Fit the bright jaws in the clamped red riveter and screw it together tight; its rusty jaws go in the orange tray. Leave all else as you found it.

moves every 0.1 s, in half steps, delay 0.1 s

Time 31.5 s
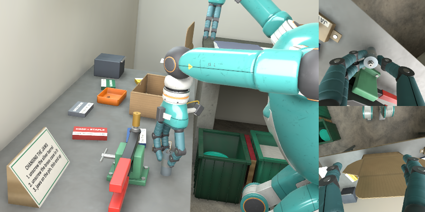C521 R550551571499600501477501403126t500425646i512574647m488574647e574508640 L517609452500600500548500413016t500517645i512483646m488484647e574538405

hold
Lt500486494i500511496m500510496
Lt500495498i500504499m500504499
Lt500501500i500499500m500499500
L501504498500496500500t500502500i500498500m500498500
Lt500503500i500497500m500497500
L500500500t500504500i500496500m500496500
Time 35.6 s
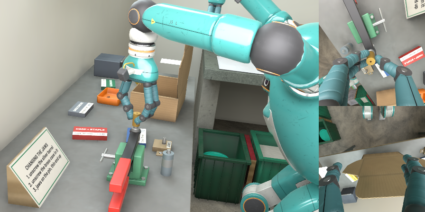C521 R550551571500600501477501403126t500425646i512574647m488574647e574508640 L495588461500600500415500552011t500515646i512487647m488487647e555531416

L498502499500484500500t500486495i500508497m500506497
L498500499500468500500t500478490i500516494m500513494
L500500500500454500500i500515494m500513494
L501500498500448500500m500514494
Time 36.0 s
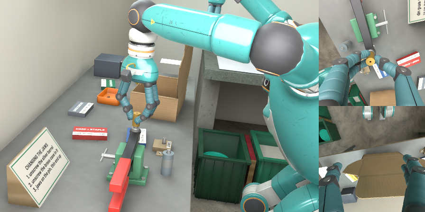C521 R550551571500600501477501403126t500425646i512574647m488574647e574508640 L495588461500600500407500537007t500512645i512489646m488487646e555531416

L503500499500464500500t500481491i500514494m500515494
Lt500479489i500516493m500517492
Lt500476487i500518492m500519491
Lt500475486i500518491
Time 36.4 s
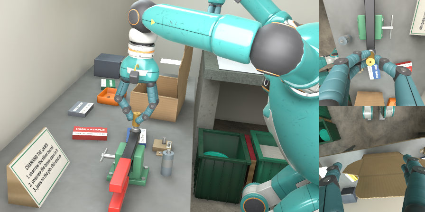C521 R550551571500600501477501403126t500425646i512574647m488574647e574508640 L495588461500600500402500517006t500512645i512490646m488488646e555531415

L500498500500492500500
L500498500500456500500
L503498499500416500500
L503498499500396500500
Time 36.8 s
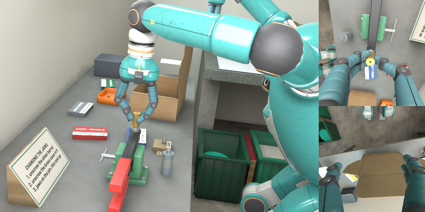C521 R550551571500600501477501403126t500425646i512574647m488574647e574508640 L495588461500600500400500496005t500512645i512490646m488488646e555531416

L503498499500392500500t500477488i500516492m500517492e504494499
L503498499502392501500t500475486i500518491m500518491
L502498501502392501500
L502498501500392500500t500477488i500516492m500517492
